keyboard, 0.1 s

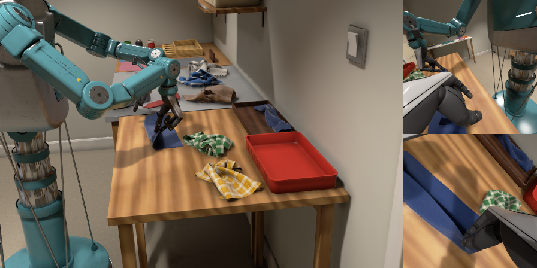R -162 550 1447, -60 79 -12, 78 61 16, 0, tips 13 38 126, 17 50 125, 6 45 63. L -278 540 1688, -47 88 -6, -12 0 99, 20, tips 15 -22 125, 15 -72 125, 6 -43 74. Base. Camera 603, -1 37 93, 100 3 0

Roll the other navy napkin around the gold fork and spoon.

R> d2 f4 j1
